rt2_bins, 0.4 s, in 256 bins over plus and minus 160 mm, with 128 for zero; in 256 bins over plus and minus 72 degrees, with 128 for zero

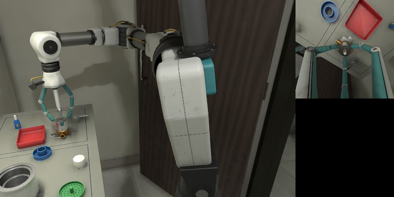R 520 -244 69, 0 0 -100, 51 -86 1, 52, tips 0 -33 199, 28 16 200, -28 16 199. Base. Camera 88 512 548, 10 -89 -44, -99 -12 0

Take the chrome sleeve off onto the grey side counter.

0 128 128 127 128 128 128 198 128 132 128 122 125 128 132 126 128 128 128 128
